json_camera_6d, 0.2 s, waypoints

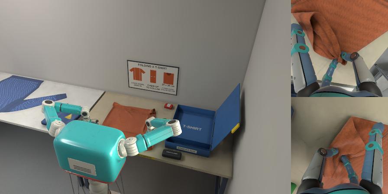R 47 370 1971, 1 81 58, -92 -22 32, 13, tips 0 -13 123, 92 0 112, 0 14 123, -93 0 111. L -502 294 2087, 0 82 58, 68 42 -60, 6, tips 0 10 123, 96 0 109, 0 -10 124, -94 0 111. Base. Camera 1456, -1 -82 -58
{"right": {"position": [0.047, 0.370, 1.971], "rotation": [-0.386, 0.542, -0.747, -0.923, -0.215, 0.320], "gripper": 0.013, "thumb": [0.000, -0.013, 0.123], "index": [0.092, 0.000, 0.112], "middle": [0.000, 0.014, 0.123], "ring": [-0.093, 0.000, 0.111]}, "left": {"position": [-0.502, 0.294, 2.087], "rotation": [0.731, -0.396, 0.555, 0.682, 0.419, -0.599], "gripper": 0.006, "thumb": [0.000, 0.010, 0.123], "index": [0.096, 0.000, 0.109], "middle": [0.000, -0.010, 0.124], "ring": [-0.094, 0.000, 0.111]}, "base": [0.000, 0.000, 0.000]}

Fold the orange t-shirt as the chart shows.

{"right": {"position": [0.047, 0.372, 1.972], "rotation": [-0.383, 0.542, -0.748, -0.924, -0.217, 0.316], "gripper": 0.017, "thumb": [0.000, -0.015, 0.123], "index": [0.096, 0.000, 0.108], "middle": [0.000, 0.015, 0.124], "ring": [-0.096, 0.000, 0.108]}, "left": {"position": [-0.499, 0.297, 2.085], "rotation": [0.721, -0.400, 0.566, 0.693, 0.413, -0.591], "gripper": 0.000, "thumb": [0.000, 0.003, 0.123], "index": [0.096, 0.000, 0.108], "middle": [0.000, -0.002, 0.124], "ring": [-0.097, 0.000, 0.107]}, "base": [0.000, 0.000, 0.000]}
